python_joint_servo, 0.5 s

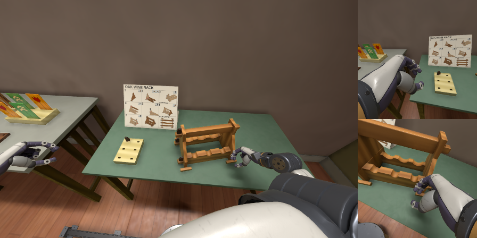R joints -51 27 42 128 61 -55 17, 281 -418 898, 10 39 -91, 92 -39 -7, 26, tips 15 26 124, 23 67 125, 6 67 125, -10 40 66, -21 39 59. L joints 5 45 15 114 73 -64 17, 527 319 1082, 22 -57 -79, -96 0 -26, 26, tips 15 -26 124, 23 -67 126, 6 -68 125, -10 -40 66, -21 -39 60. Torso joints 777. Base. Head -23 44. Camera 126 -32 1492, 66 -28 -69, -39 -92 0
right.servo_j([-0.889, 0.468, 0.730, 2.235, 1.060, -0.960, 0.291])
right.gripper.move(0.026)
right.move_thumb(0.015, 0.026, 0.124)
right.move_index(0.023, 0.067, 0.125)
right.move_middle(0.006, 0.067, 0.125)
right.move_ring(-0.010, 0.040, 0.066)
right.move_little(-0.021, 0.039, 0.059)
left.servo_j([0.083, 0.782, 0.259, 1.996, 1.275, -1.115, 0.303])
left.gripper.move(0.026)
left.move_thumb(0.015, -0.026, 0.124)
left.move_index(0.023, -0.067, 0.126)
left.move_middle(0.006, -0.068, 0.125)
left.move_ring(-0.010, -0.040, 0.066)
left.move_little(-0.021, -0.039, 0.060)
torso.move(0.777)
base.move(0.000, 0.000, 0.000)
head.move(-0.401, 0.768)

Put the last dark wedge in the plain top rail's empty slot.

right.servo_j([-0.774, 0.225, 0.369, 2.445, 0.599, -1.000, 0.503])
right.move_index(0.023, 0.068, 0.125)
right.move_little(-0.021, 0.040, 0.059)
left.servo_j([0.082, 0.782, 0.259, 1.996, 1.276, -1.114, 0.302])
left.gripper.move(0.027)
left.move_ring(-0.010, -0.040, 0.067)
head.move(-0.399, 0.768)
